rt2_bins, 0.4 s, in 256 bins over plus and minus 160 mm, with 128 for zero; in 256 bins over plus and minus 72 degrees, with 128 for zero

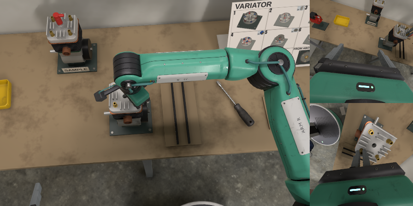R 632 -46 251, -1 -1 -100, 100 10 -1, 9. L 546 352 362, 72 -29 -64, -38 -93 -1, 110. Base. Camera 305 87 1113, 31 -20 -93, -55 -83 -1

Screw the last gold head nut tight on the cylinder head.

0 128 129 128 127 127 39 255 128 128 128 128 128 128 0 128 128 128
